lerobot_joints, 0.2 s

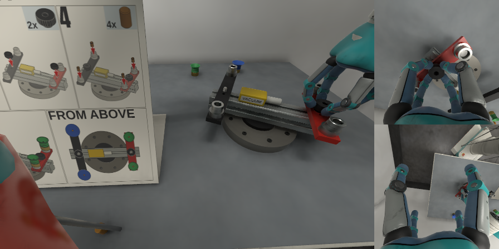R joints 95 66 -67 85 -75 105 132, 492 -310 360, 0 0 -100, 0 100 0, 126, tips 0 -73 123, 72 0 123, 0 72 123, -72 0 123. L joints 91 8 -87 62 -86 76 -96, 466 -57 97, 0 -1 -100, -97 -22 0, 25, tips 0 18 123, 19 0 123, 0 -20 122, -20 0 122. Torso joints 512. Base. Head 34 46. Camera 143 45 257, 58 39 -72, 56 -83 0
{"right_j1.pos": 94.9, "right_j2.pos": 65.9, "right_j3.pos": -67.3, "right_j4.pos": 85.0, "right_j5.pos": -75.1, "right_j6.pos": 105.2, "right_j7.pos": 132.2, "right_grip.pos": 100, "right_thumb_x.pos": 0.0, "right_thumb_y.pos": -72.6, "right_thumb_z.pos": 123.2, "right_index_x.pos": 72.4, "right_index_y.pos": 0.0, "right_index_z.pos": 123.3, "right_middle_x.pos": 0.0, "right_middle_y.pos": 72.4, "right_middle_z.pos": 123.3, "right_ring_x.pos": -72.4, "right_ring_y.pos": 0.0, "right_ring_z.pos": 123.3, "left_j1.pos": 90.6, "left_j2.pos": 8.1, "left_j3.pos": -87.2, "left_j4.pos": 62.4, "left_j5.pos": -85.9, "left_j6.pos": 75.8, "left_j7.pos": -96.0, "left_grip.pos": 20, "left_thumb_x.pos": 0.0, "left_thumb_y.pos": 18.2, "left_thumb_z.pos": 122.7, "left_index_x.pos": 18.8, "left_index_y.pos": 0.0, "left_index_z.pos": 122.7, "left_middle_x.pos": 0.0, "left_middle_y.pos": -20.4, "left_middle_z.pos": 122.1, "left_ring_x.pos": -19.7, "left_ring_y.pos": 0.0, "left_ring_z.pos": 122.4, "t1.pos": 511.7, "forward.pos": 0.0, "left.pos": 0.0, "turn_left.pos": 0.0, "pan.pos": 34.0, "tilt.pos": 45.6}

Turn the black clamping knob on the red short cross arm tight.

{"right_j1.pos": 94.9, "right_j2.pos": 65.8, "right_j3.pos": -67.3, "right_j4.pos": 84.9, "right_j5.pos": -75.1, "right_j6.pos": 105.2, "right_j7.pos": 132.2, "right_grip.pos": 100, "right_thumb_x.pos": 0.0, "right_thumb_y.pos": -72.5, "right_thumb_z.pos": 123.2, "right_index_x.pos": 72.3, "right_index_y.pos": 0.0, "right_index_z.pos": 123.3, "right_middle_x.pos": 0.0, "right_middle_y.pos": 72.3, "right_middle_z.pos": 123.3, "right_ring_x.pos": -72.3, "right_ring_y.pos": 0.0, "right_ring_z.pos": 123.3, "left_j1.pos": 90.3, "left_j2.pos": 8.3, "left_j3.pos": -86.7, "left_j4.pos": 62.5, "left_j5.pos": -86.6, "left_j6.pos": 76.2, "left_j7.pos": -126.0, "left_grip.pos": 8, "left_thumb_x.pos": 0.0, "left_thumb_y.pos": 1.2, "left_thumb_z.pos": 112.9, "left_index_x.pos": -5.5, "left_index_y.pos": 0.0, "left_index_z.pos": 108.6, "left_middle_x.pos": -1.0, "left_middle_y.pos": 2.9, "left_middle_z.pos": 108.6, "left_ring_x.pos": 5.2, "left_ring_y.pos": 0.0, "left_ring_z.pos": 108.8, "t1.pos": 511.7, "forward.pos": 0.0, "left.pos": 0.0, "turn_left.pos": 0.0, "pan.pos": 34.0, "tilt.pos": 45.6}
